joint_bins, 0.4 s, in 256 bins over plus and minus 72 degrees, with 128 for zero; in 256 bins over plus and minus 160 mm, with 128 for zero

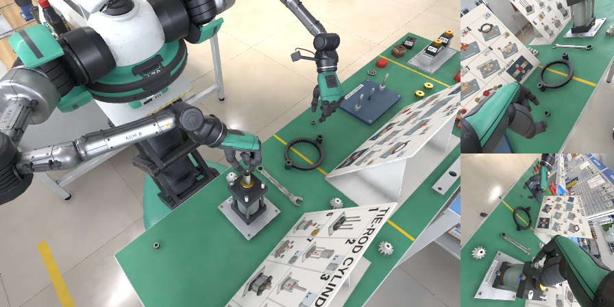R joints 108 37 -102 118 68 -47 9, 460 27 150, 35 -10 -93, 23 97 -2, 1, tips 15 35 124, 16 58 125, 7 44 69, -10 40 61, -21 40 55. L joints 118 103 -127 112 101 -43 -23, 406 389 45, -6 -12 -99, -89 45 0, 21, tips 15 -21 124, 15 -72 125, 6 -43 73, -10 -40 66, -21 -39 59. Torso joints 235. Base. Camera 756 -223 733, -50 34 -80, 65 76 -8

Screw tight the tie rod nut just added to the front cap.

127 100 131 119 108 69 213 0 128 128 128 128 127 128 128 128 126 128 128 126 128 128 127 128 128 128 128 128 128 128 56 128 128 128 128 128 128 128 128 128 128 128 128 128 128 128 128 128 128 128
